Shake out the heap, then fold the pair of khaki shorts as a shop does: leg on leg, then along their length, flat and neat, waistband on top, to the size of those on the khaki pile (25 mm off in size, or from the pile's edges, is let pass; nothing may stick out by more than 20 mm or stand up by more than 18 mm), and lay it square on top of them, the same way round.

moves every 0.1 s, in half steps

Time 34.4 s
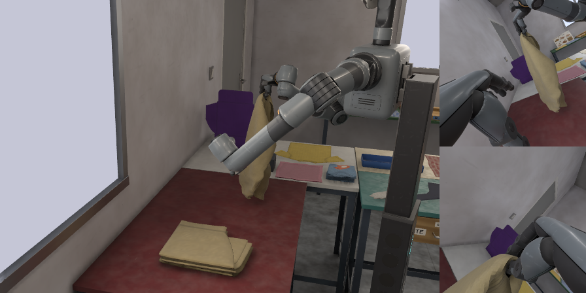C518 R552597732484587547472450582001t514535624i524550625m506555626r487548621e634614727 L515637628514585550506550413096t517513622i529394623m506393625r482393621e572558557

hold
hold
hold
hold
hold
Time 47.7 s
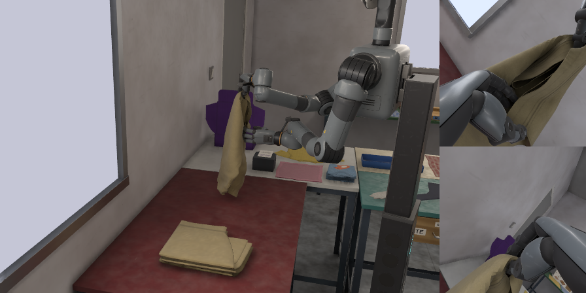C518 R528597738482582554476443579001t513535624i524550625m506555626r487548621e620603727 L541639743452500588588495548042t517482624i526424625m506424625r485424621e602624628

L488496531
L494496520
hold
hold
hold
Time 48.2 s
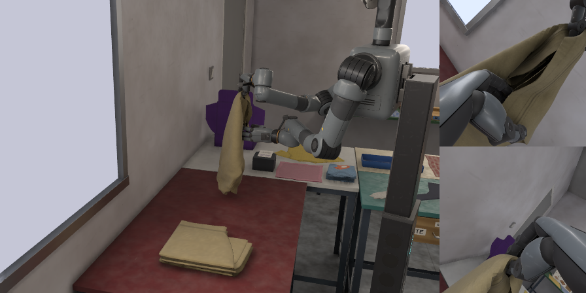C518 R529597738482582554476443579001t513535624i524550625m506555626r487548621e620603727 L540639748452500588588495548042t517482624i526424625m506424625r485424621e601623632

hold
hold
hold
hold
hold
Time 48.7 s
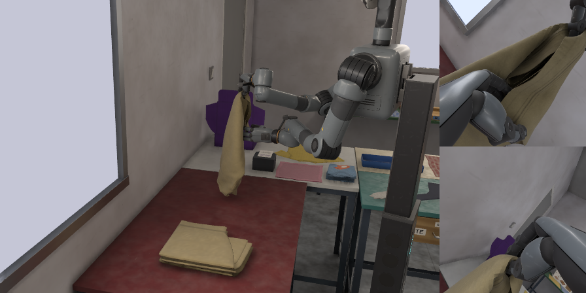C518 R529597738482582554476443579001t513535624i524550625m506555626r487548621e620603727 L540639747452500588588495548042t517482624i526424625m506424625r485424621e601623632

hold
hold
hold
hold
hold
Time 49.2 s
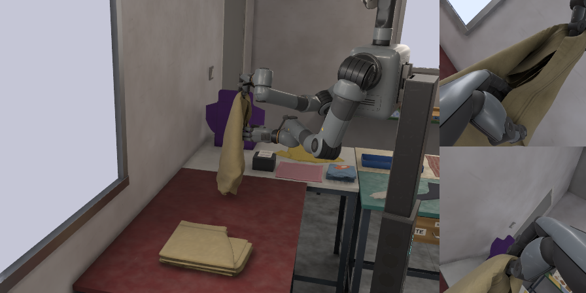C518 R529597738482582554476443579001t513535624i524550625m506555626r487548621e620603727 L540639747452500588588495548042t517482624i526424625m506424625r485424621e601623632

hold
hold
hold
hold
hold
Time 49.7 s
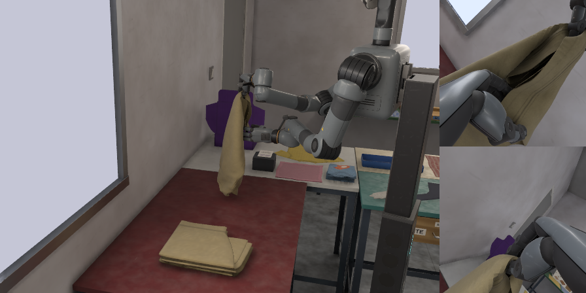C518 R529597738482582554476443579001t513535624i524550625m506555626r487548621e620603727 L540639747452500588588495548042t517482624i526424625m506424625r485424621e601623632

hold
hold
hold
hold
hold
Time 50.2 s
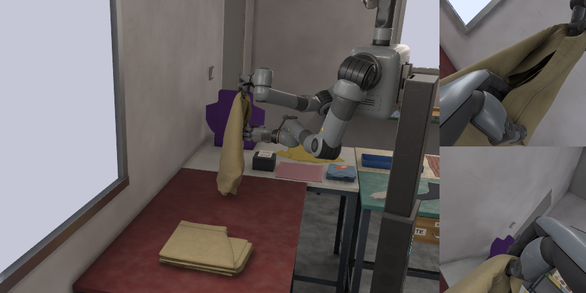C518 R529597738482582554476443579001t513535624i524550625m506555626r487548621e620603727 L540639747452500588588495548042t517482624i526424625m506424625r485424621e601623632

hold
hold
hold
hold
hold
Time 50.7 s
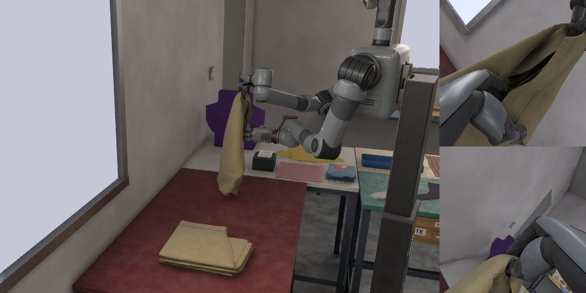C518 R529597738482582554476443579001t513535624i524550625m506555626r487548621e620603727 L540639747452500588588495548042t517482624i526424625m506424625r485424621e601623632

hold
hold
hold
hold
hold
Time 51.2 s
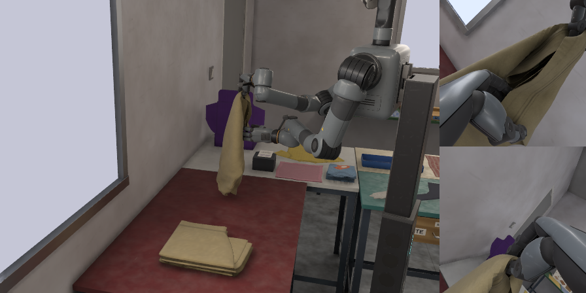C518 R529597738482582554476443579001t513535624i524550625m506555626r487548621e620603727 L540639747452500588588495548042t517482624i526424625m506424625r485424621e601623632

hold
hold
hold
hold
L501500504t500496500i500505500m500505500r500505500
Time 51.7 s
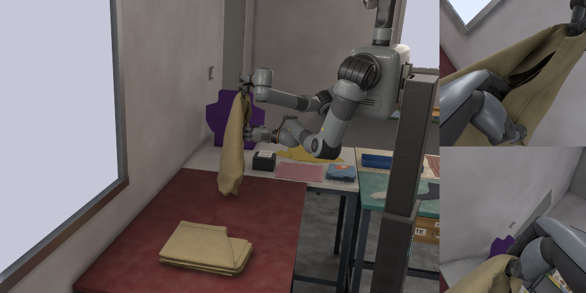C518 R529597738482582554476443579001t513535624i524550625m506555626r487548621e620603727 L540639747452500588588495548042t517482624i526424625m506424625r485424621e601623632

L500500508t500495500
Lt500495500i499506500m500505500r500505500
Lt500495500i499506500m500505500r500505500
Lt500495500i499506500m500505500r500505500
Lt500495500i499506500m500505500r500505500
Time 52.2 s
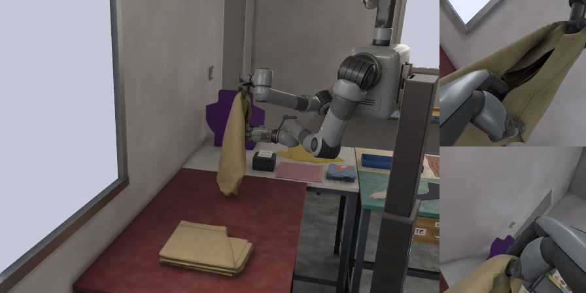C518 R529597738482582554476443579001t513535624i524550625m506555626r487548621e620603727 L540639749452500588588495548025t517475624i525434625m506432625r486432621e601622633

Lt500495500i499506500m500505500r500505500
Lt500495500i499506500m500505500r500505500
Lt500494500i499506500m500505500r500505500
Lt500494500i499507500m500505500r500506500
Lt500494500i499507500m500505500r500506500
